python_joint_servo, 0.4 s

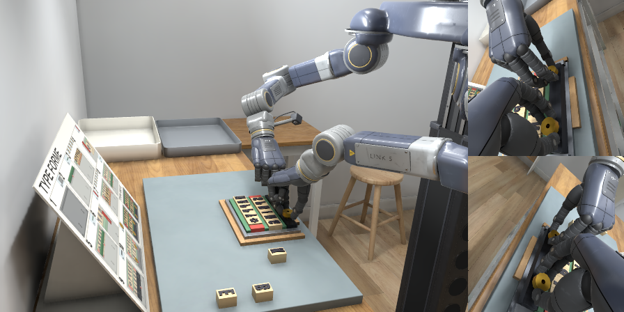R joints 49 67 -98 102 91 -54 -42, 397 -50 64, 1 7 -100, 4 100 7, 17, tips 16 31 124, 24 63 126, 6 63 125, -10 40 59, -21 40 53. L joints 52 72 -106 110 73 -42 -9, 397 53 64, 2 -5 -100, -37 93 -6, 17, tips 16 -31 123, 24 -63 125, 6 -63 125, -9 -41 58, -21 -40 53. Torso joints 586. Base. Camera 756 858 518, -25 -90 -35, -97 26 3
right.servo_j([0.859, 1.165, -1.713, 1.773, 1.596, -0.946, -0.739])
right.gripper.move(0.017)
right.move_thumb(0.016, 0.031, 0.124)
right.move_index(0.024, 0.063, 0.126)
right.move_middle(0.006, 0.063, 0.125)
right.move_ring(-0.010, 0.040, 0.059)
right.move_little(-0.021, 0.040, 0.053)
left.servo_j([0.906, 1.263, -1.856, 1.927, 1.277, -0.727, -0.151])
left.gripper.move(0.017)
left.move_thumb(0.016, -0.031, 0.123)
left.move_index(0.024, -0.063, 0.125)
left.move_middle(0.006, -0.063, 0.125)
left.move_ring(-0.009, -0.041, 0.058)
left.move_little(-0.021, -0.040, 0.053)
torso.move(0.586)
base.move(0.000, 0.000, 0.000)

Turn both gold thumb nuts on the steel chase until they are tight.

right.servo_j([0.981, 0.985, -1.775, 2.029, 0.833, -0.963, 0.192])
right.gripper.move(0.002)
right.move_thumb(0.016, 0.047, 0.119)
right.move_index(0.022, 0.054, 0.123)
right.move_middle(0.006, 0.055, 0.121)
right.move_ring(-0.010, 0.042, 0.056)
right.move_little(-0.021, 0.041, 0.051)
left.servo_j([0.760, 1.224, -1.696, 1.625, 1.842, -1.077, -1.096])
left.gripper.move(0.002)
left.move_thumb(0.016, -0.044, 0.120)
left.move_index(0.023, -0.055, 0.122)
left.move_middle(0.006, -0.055, 0.122)
left.move_ring(-0.010, -0.042, 0.056)
left.move_little(-0.021, -0.041, 0.051)
